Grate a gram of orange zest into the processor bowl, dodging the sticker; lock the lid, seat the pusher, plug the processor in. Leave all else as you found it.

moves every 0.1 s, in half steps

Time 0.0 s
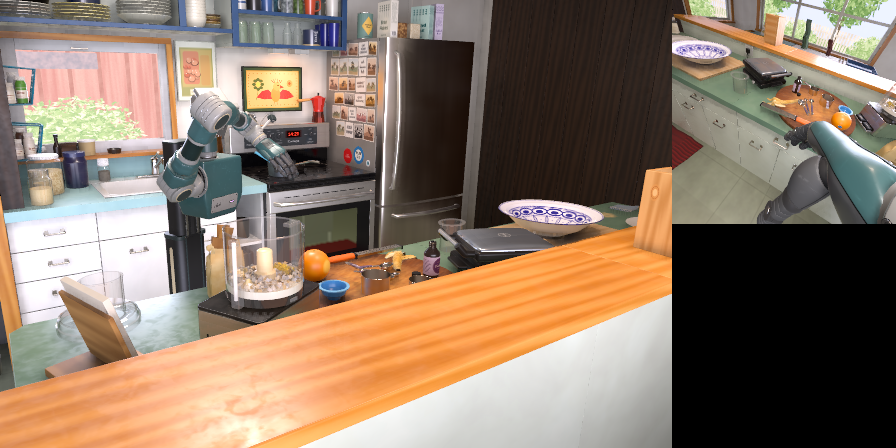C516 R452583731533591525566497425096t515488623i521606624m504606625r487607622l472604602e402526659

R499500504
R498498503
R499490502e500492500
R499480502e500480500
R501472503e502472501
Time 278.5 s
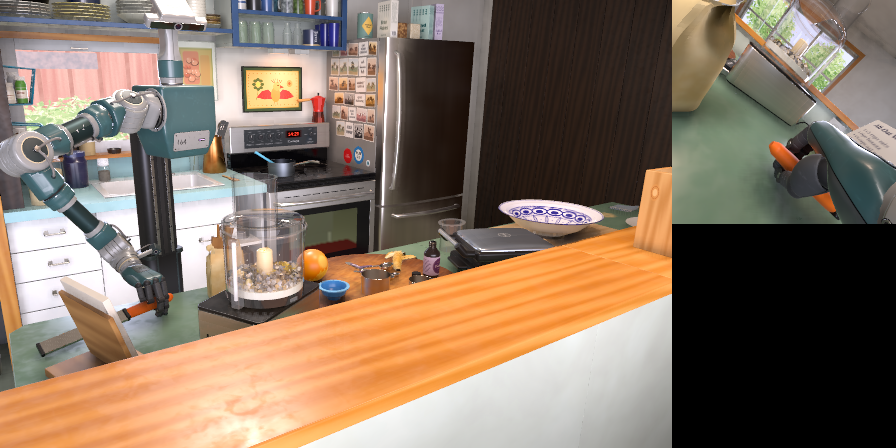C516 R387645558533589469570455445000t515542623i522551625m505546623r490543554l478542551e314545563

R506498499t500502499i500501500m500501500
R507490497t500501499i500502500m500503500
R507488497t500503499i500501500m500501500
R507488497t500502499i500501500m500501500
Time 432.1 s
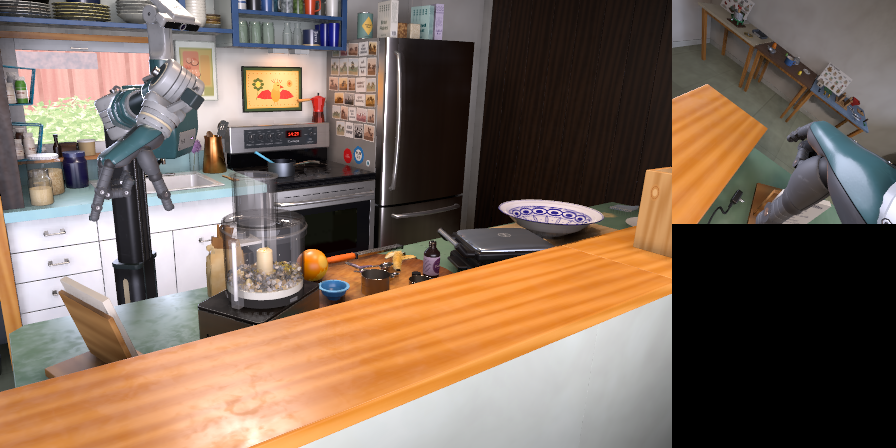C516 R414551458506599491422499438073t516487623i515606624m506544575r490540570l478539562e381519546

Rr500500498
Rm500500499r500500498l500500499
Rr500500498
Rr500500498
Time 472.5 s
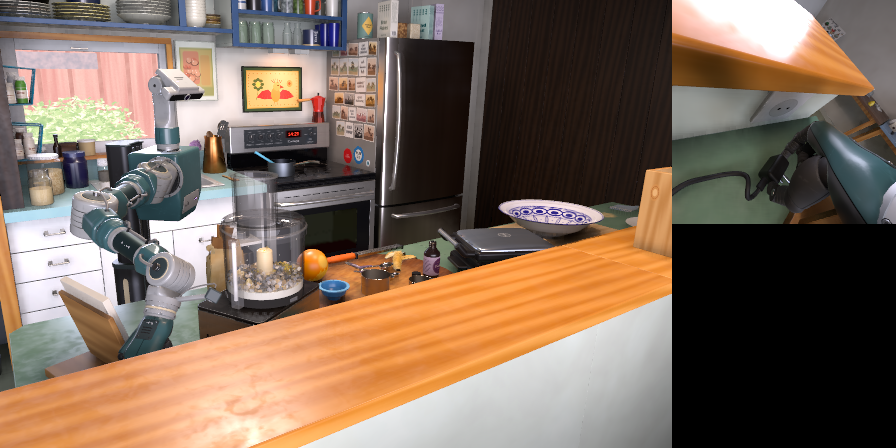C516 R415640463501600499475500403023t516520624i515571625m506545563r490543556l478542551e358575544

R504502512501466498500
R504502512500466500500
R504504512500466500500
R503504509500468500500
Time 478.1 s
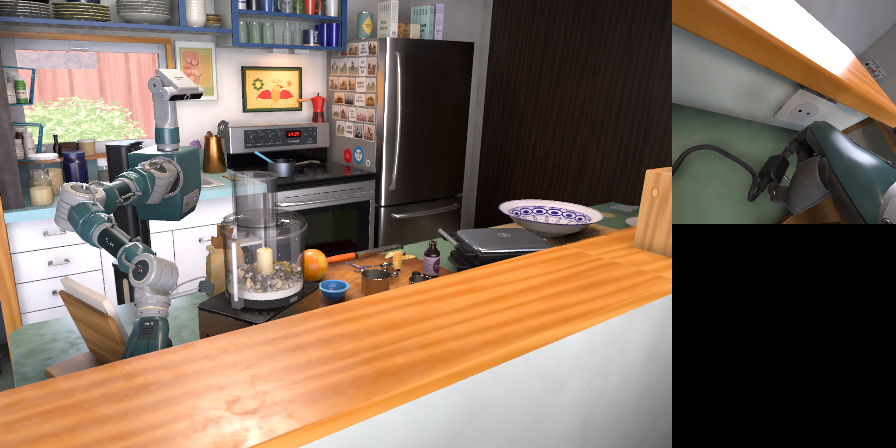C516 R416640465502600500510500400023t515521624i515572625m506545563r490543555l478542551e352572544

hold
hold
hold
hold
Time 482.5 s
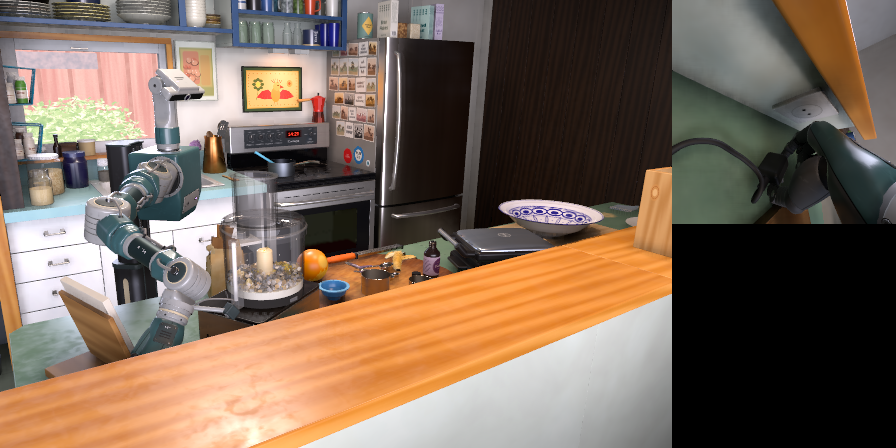C516 R413641463464593498505500400024t516519624i516570625m506544564r490543557l478541552e366579544

hold
hold
hold
hold
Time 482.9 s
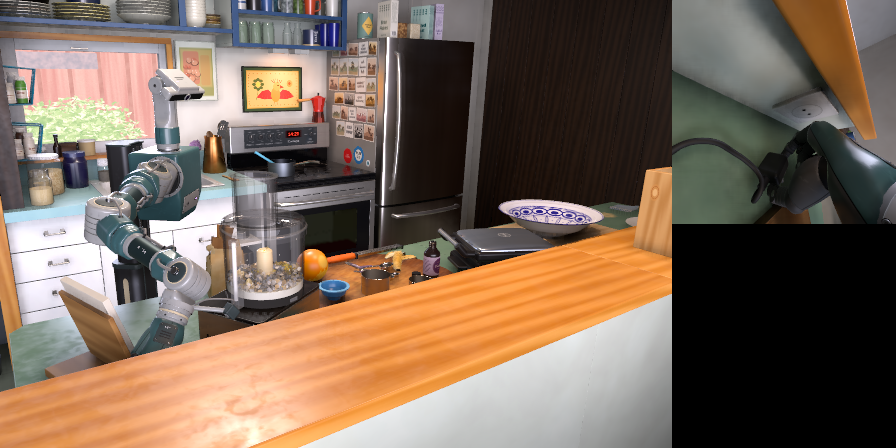C516 R413641463464593498505500400024t516519624i516570625m506544564r490543557l478541552e366579544

hold
hold
hold
hold
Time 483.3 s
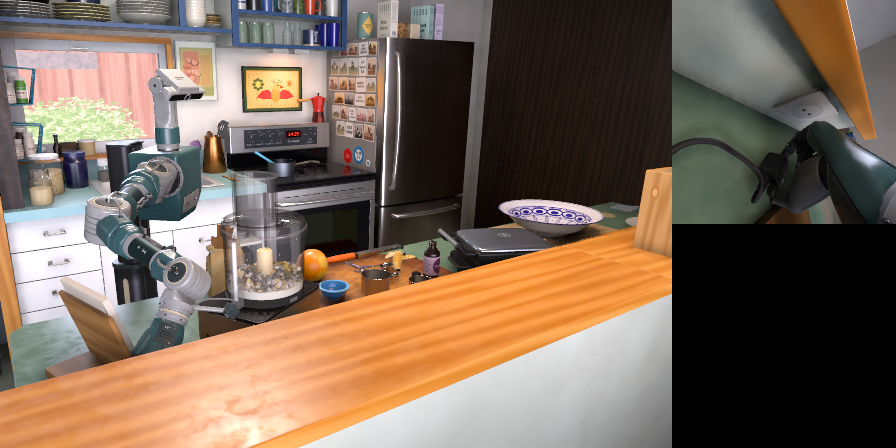C516 R413641463464593498505500400024t516519624i516570625m506544564r490543557l478541552e366579544

hold
hold
hold
hold
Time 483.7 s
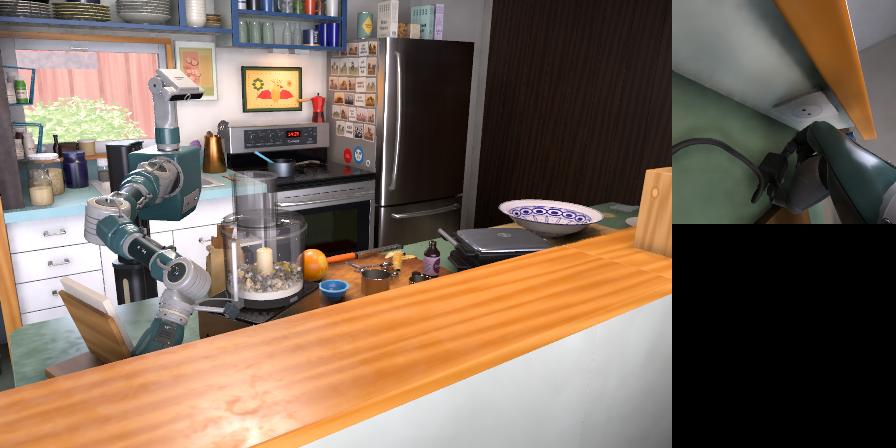C516 R413641463464593498505500400024t516519624i516570625m506544564r490543557l478541552e366579544

hold
hold
hold
Rt501507500i500493499
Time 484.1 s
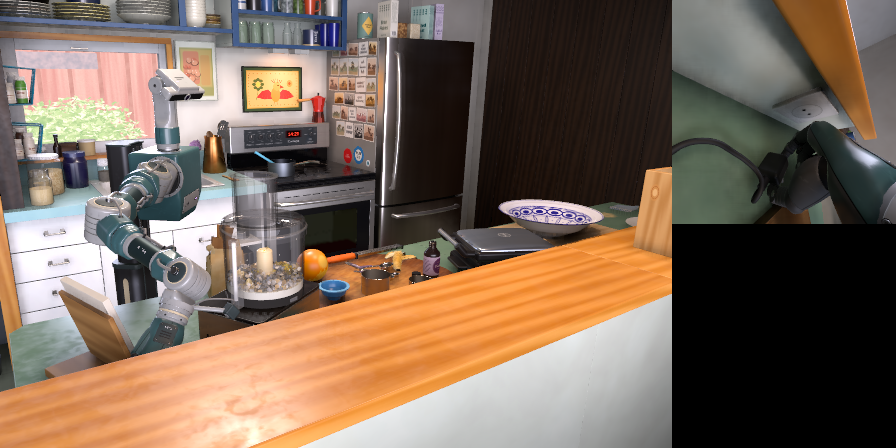C516 R413641463464593498505500400024t516519624i516570625m506544564r490543557l478541552e366579544

hold
hold
hold
hold
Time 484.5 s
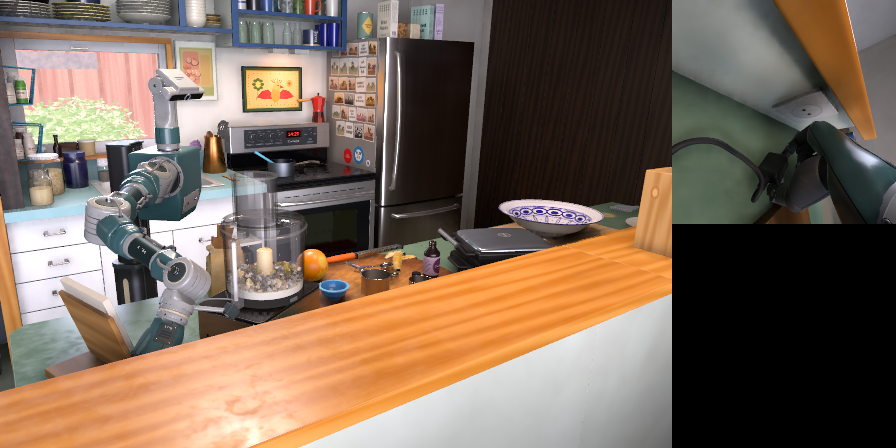C516 R413641463464593498505500400023t516519625i515571625m506544564r490543557l478541552e366579544

hold
hold
hold
hold
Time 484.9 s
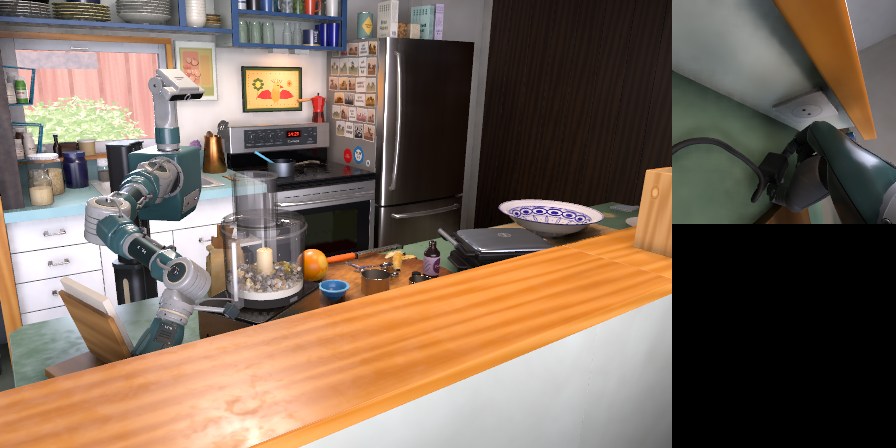C516 R413641463464593498505500400023t516519625i515571625m506544564r490543557l478541552e366579544

hold
hold
hold
hold
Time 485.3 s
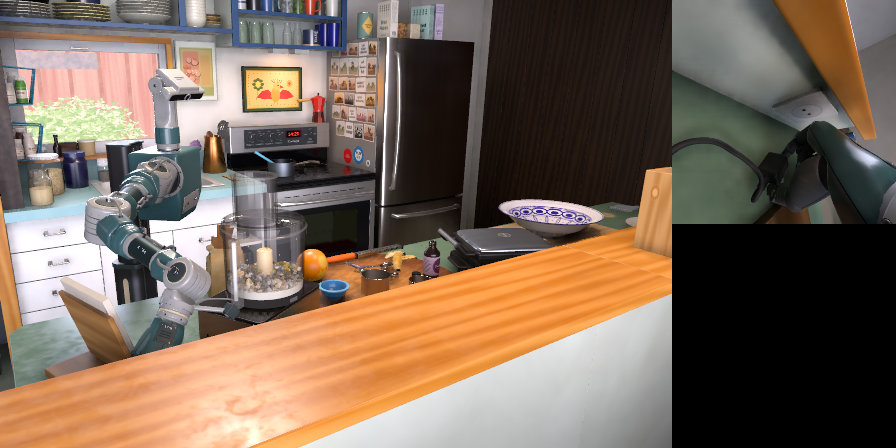C516 R413641463464593498505500400023t516519625i515571625m506544564r490543557l478541552e366579544

hold
hold
hold
hold
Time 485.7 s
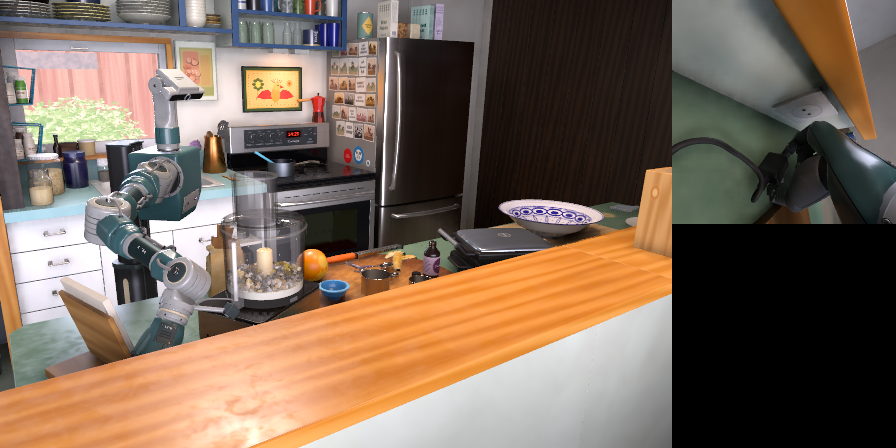C516 R413641463464593498505500400023t516519625i515571625m506544564r490543557l478541552e366579544

hold
hold
hold
hold
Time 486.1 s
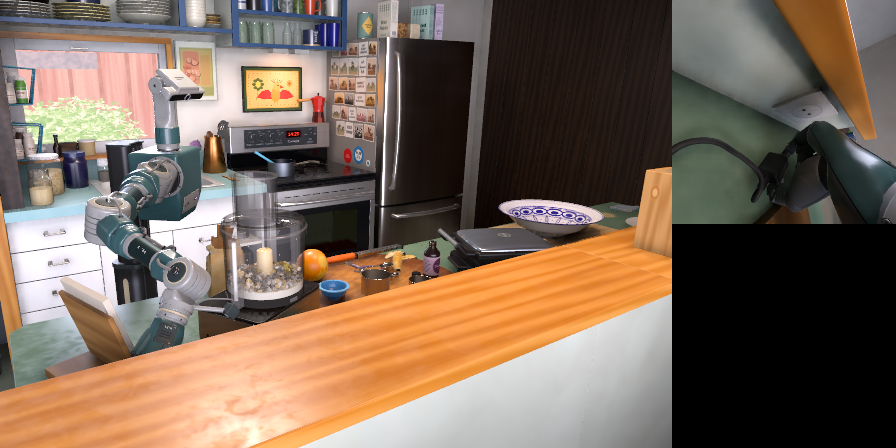C516 R413641463464593498505500400023t516519625i515571625m506544564r490543557l478541552e366579544

hold
hold
hold
Rt499507499
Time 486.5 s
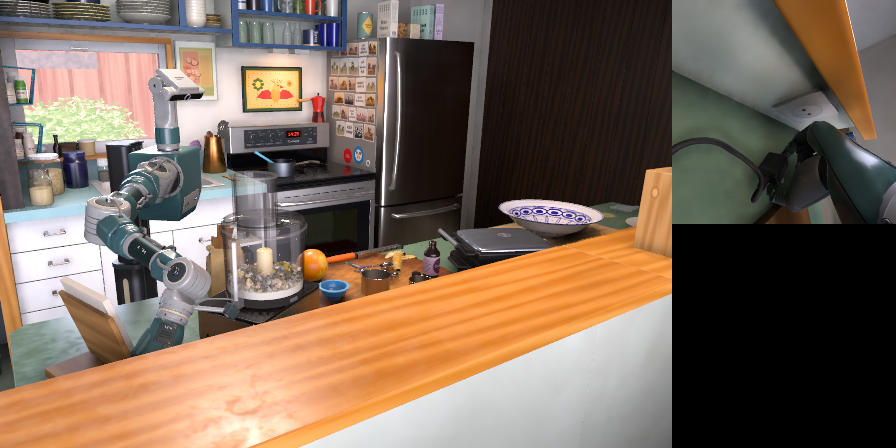C516 R413641463464593498505500400023t516519625i515571625m506544564r490543557l478541552e366579544

hold
hold
hold
hold
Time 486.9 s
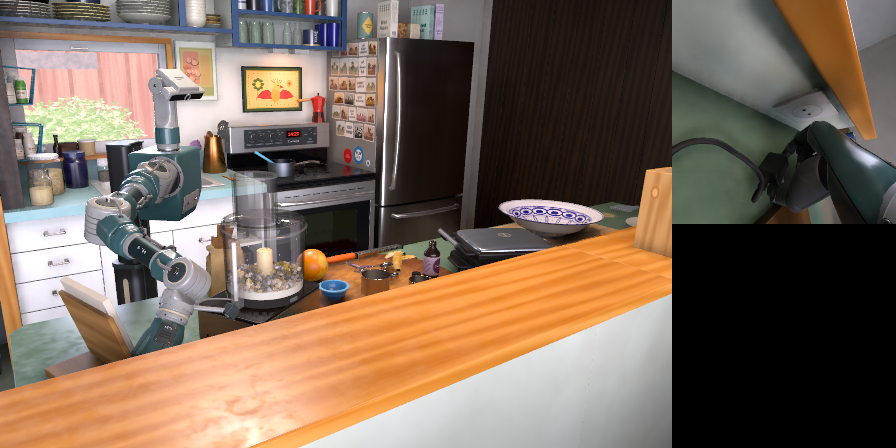C516 R413641463464593498505500400023t515519625i514571625m506544564r490543557l478541552e366579544

hold
hold
hold
hold
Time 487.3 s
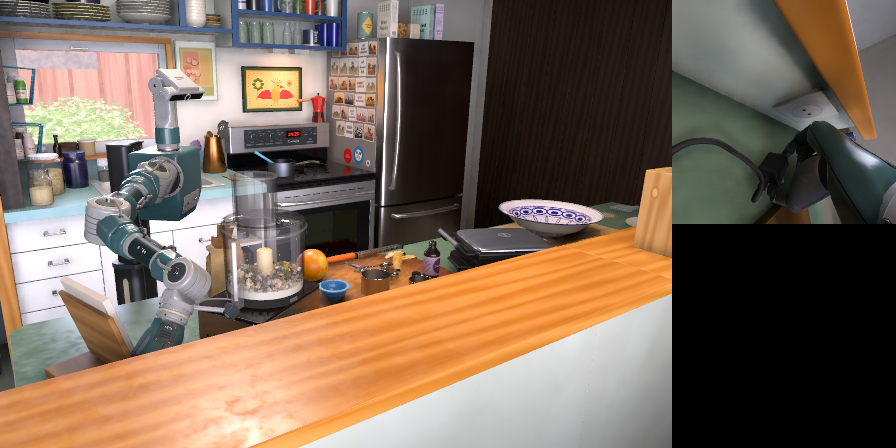C516 R413641463464593498505500400023t515519625i514571625m506544564r490543557l478541552e366579544

hold
hold
hold
hold
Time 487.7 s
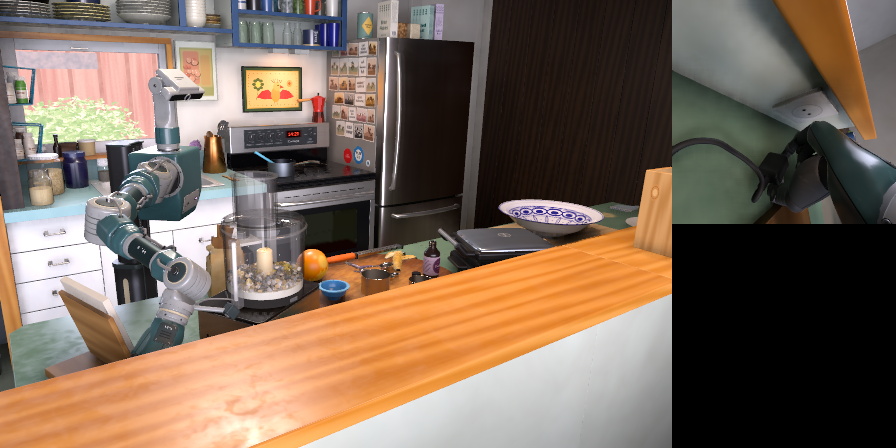C516 R413641463464593498505500400023t515519625i514571625m506544564r490543557l478541552e366579544

hold
hold
hold
hold
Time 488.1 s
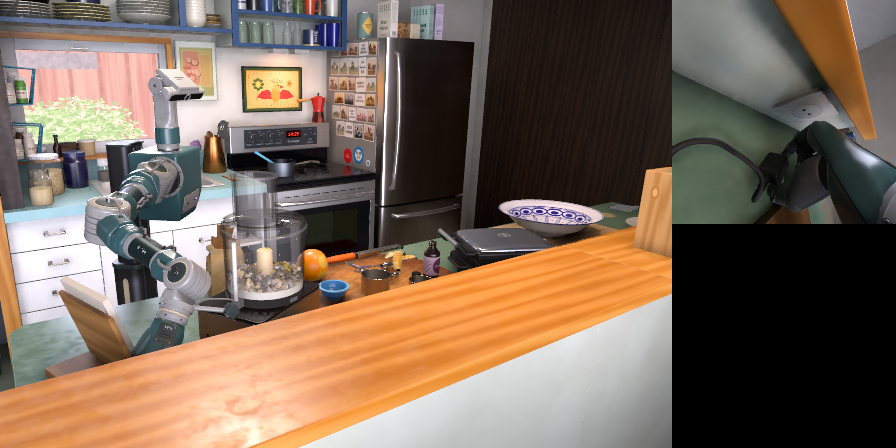C516 R413641463464593498505500400023t515519625i514571625m506544564r490543557l478541552e366579544

hold
hold
hold
hold
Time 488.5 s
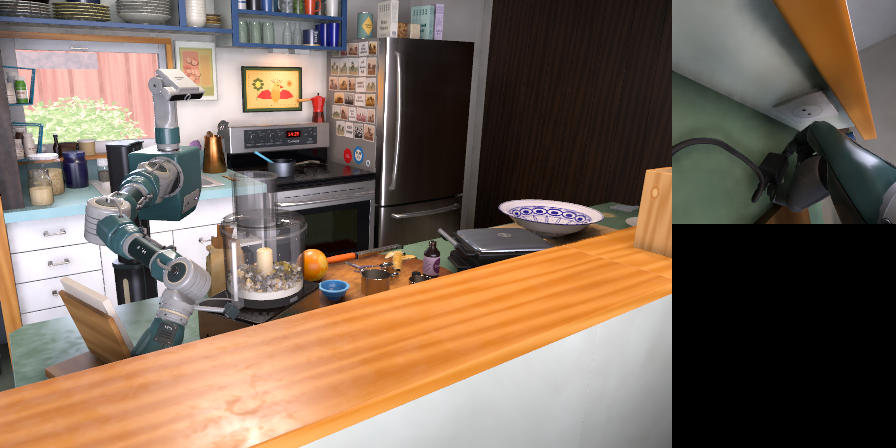C516 R413641463464593498505500400023t515519625i514571625m506544564r490543557l478541552e366579544

hold
hold
hold
hold
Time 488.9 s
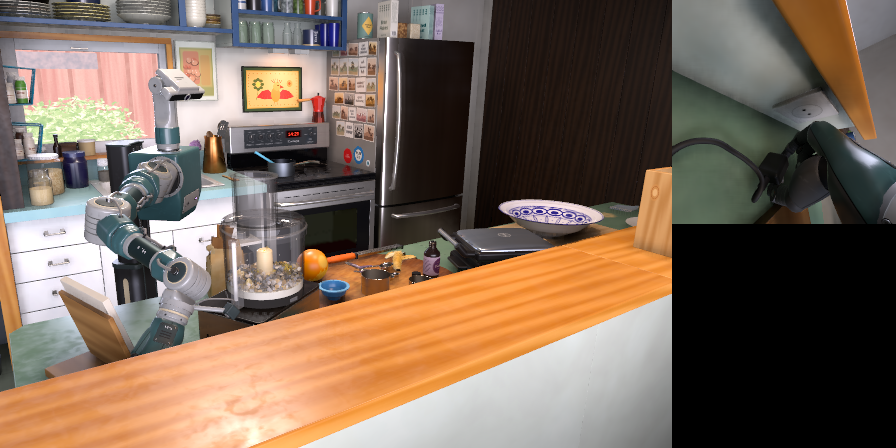C516 R413641463464593498505500400023t515519625i514571625m506544564r490543557l478541552e366579544

hold
hold
hold
hold
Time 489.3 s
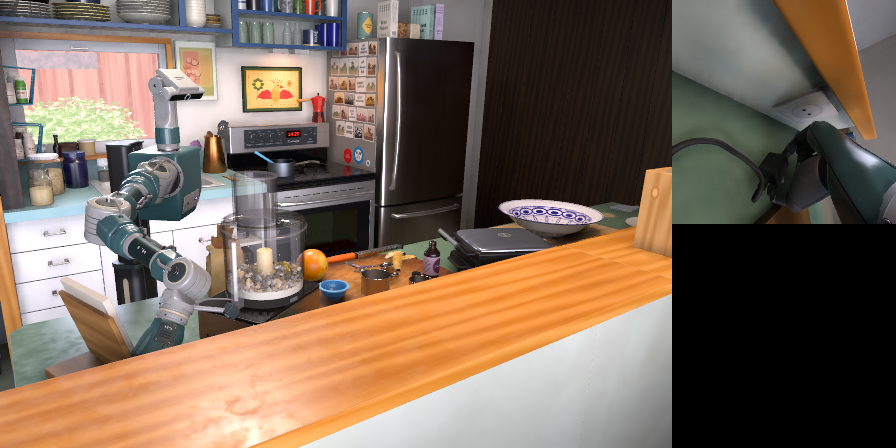C516 R413641463464593498505500400023t515519625i514571625m506544564r490543557l478541552e366579544

R493502500500502514500
R491504496498504528500e557516504
R494504498498504532500
R492502497497504534500
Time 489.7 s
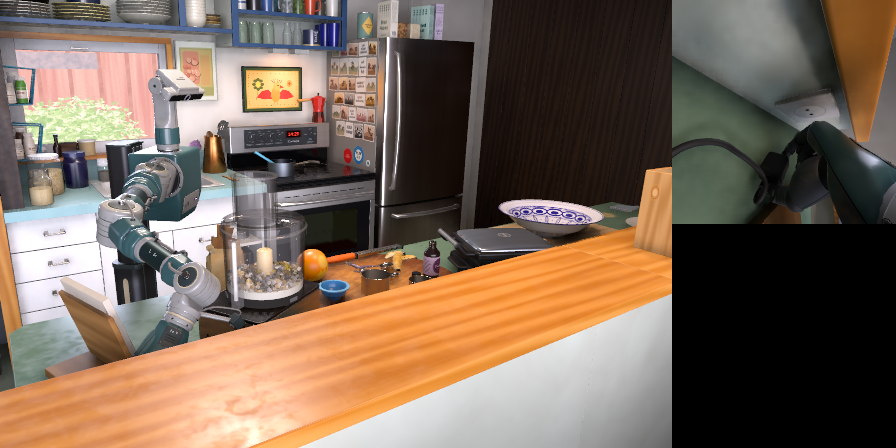C516 R411641462449586498504500400023t515519625i514571625m506544564r490543557l478541552e374581545

R489504498498504535500
R488502499498504532500
R492502502498504521500
hold
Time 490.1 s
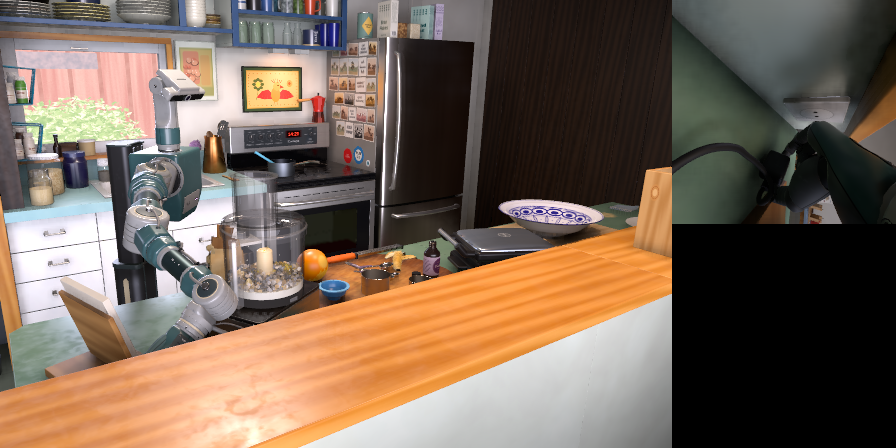C516 R410641461432574500501500400023t515519625i514571625m506544564r490543557l478541552e387586548

hold
hold
hold
hold
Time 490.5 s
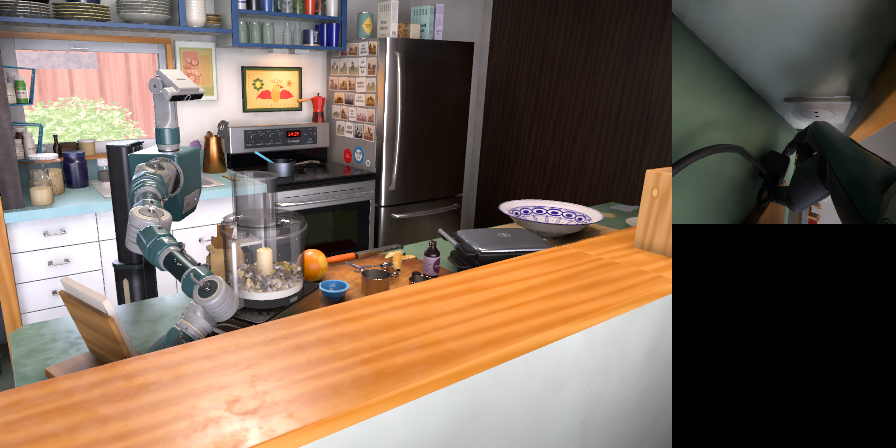C516 R409641461432573500501500400023t515519625i514571625m506544564r490543557l478541552e388586548

hold
hold
hold
hold
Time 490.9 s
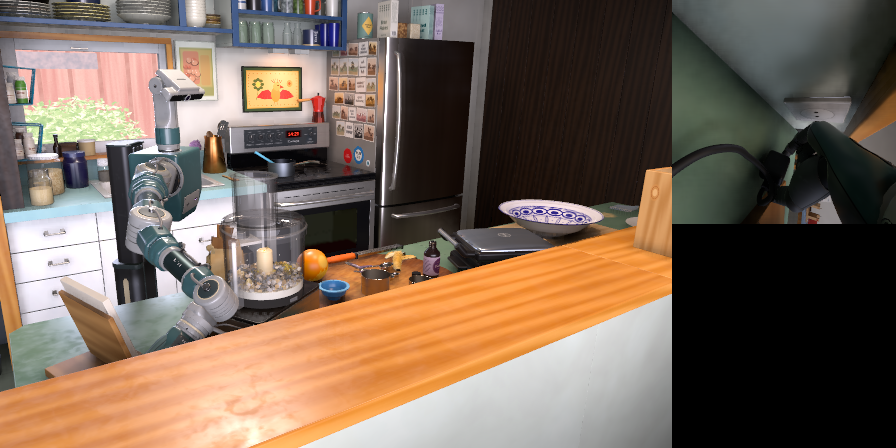C516 R409641461432573500501500400023t515519625i514571625m506544564r490543557l478541552e388586548

hold
hold
hold
hold
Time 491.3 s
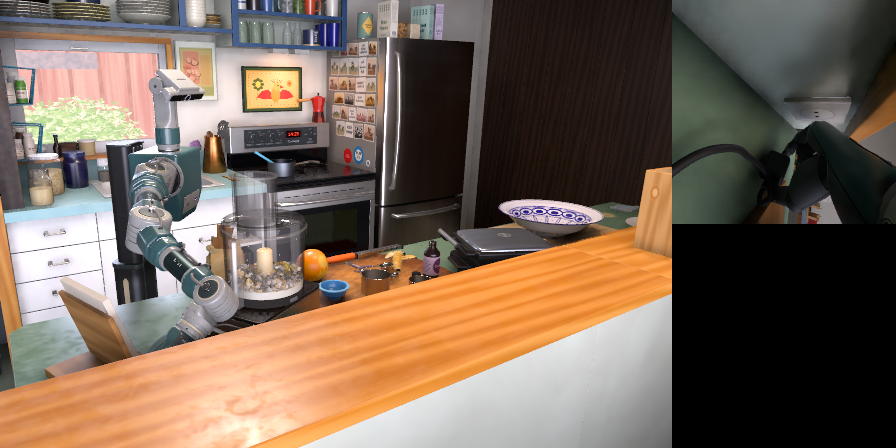C516 R409641461432573500501500400023t515519625i514571625m506544564r490543557l478541552e388586548

hold
hold
hold
hold
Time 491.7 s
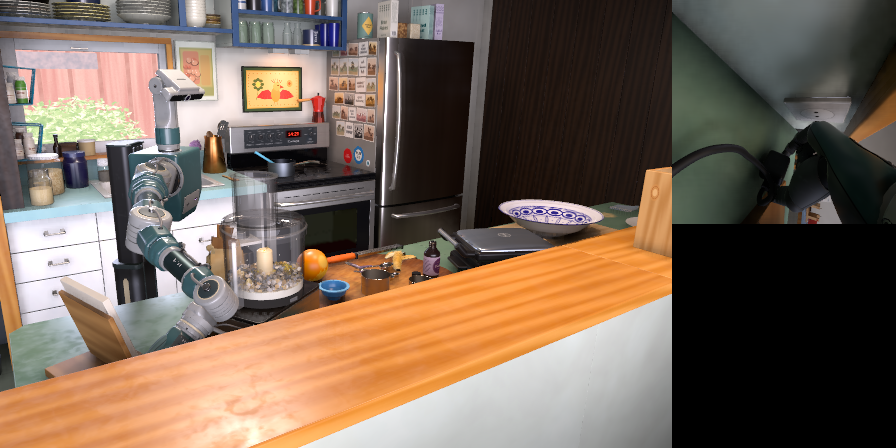C516 R409641461432573500501500400023t515519625i514571625m506544564r490543557l478541552e388586548

hold
hold
hold
Rt502507499
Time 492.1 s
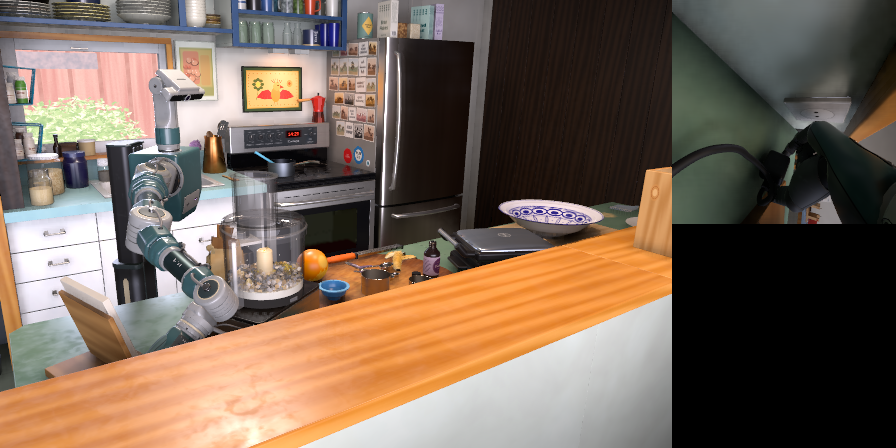C516 R409641461432573500501500400023t515519625i514571625m506544564r490543557l478541552e388586548

hold
hold
hold
hold
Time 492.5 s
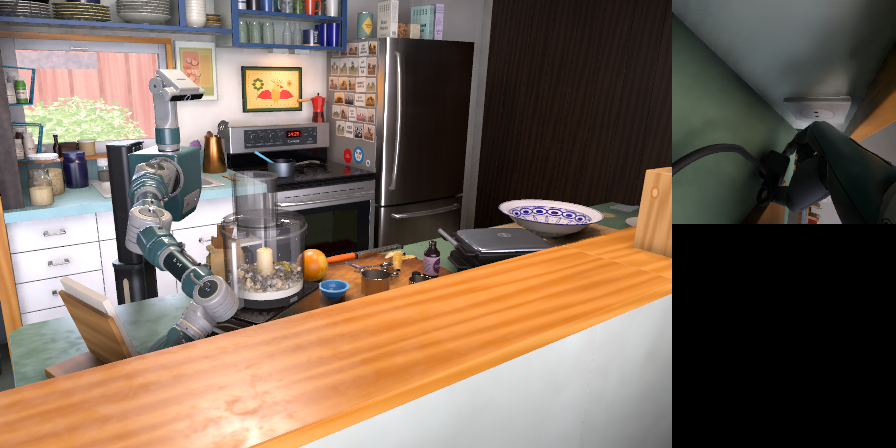C516 R409641461432573500501500400023t515519625i514571625m506544564r490543557l478541552e388586548

hold
hold
hold
hold
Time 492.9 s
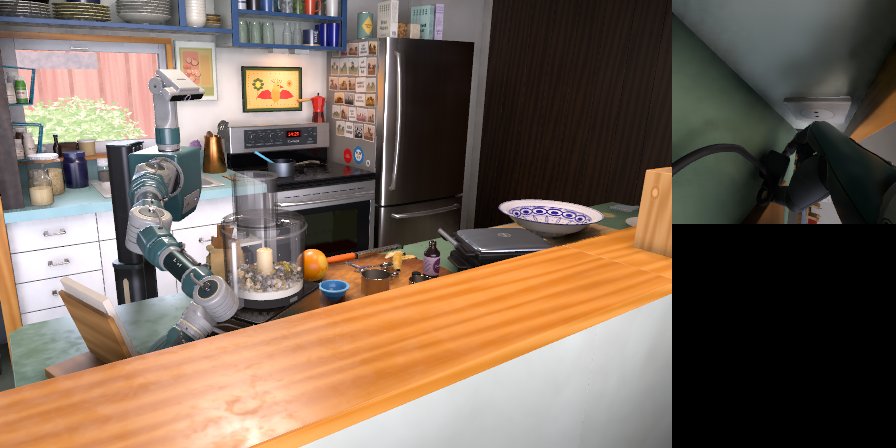C516 R409641461432573500501500400023t515519625i514571625m506544564r490543557l478541552e388586548

hold
hold
hold
hold
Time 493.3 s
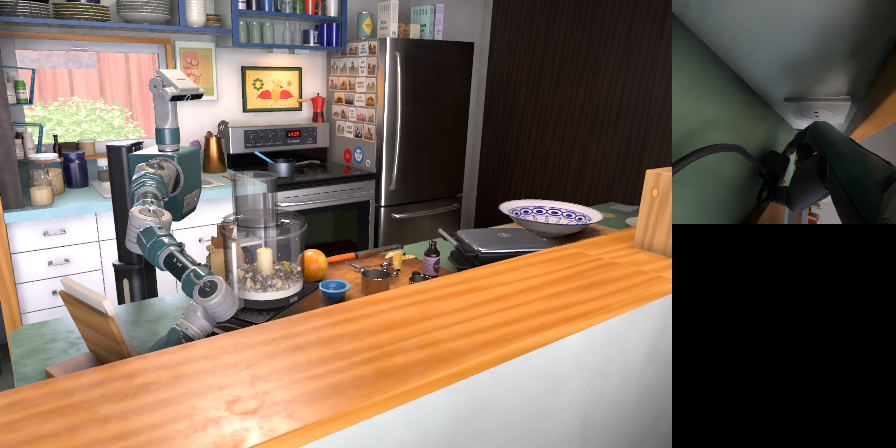C516 R409641461432573500501500400023t515519625i514571625m506544564r490543557l478541552e388586548

hold
hold
hold
hold
